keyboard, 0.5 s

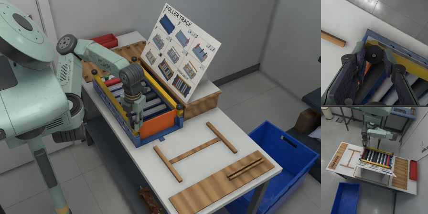R -93 946 912, 0 100 0, -85 0 52, 28. Base. Camera 1076, 1 68 73, 100 -1 0

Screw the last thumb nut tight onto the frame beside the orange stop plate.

> e55 x12
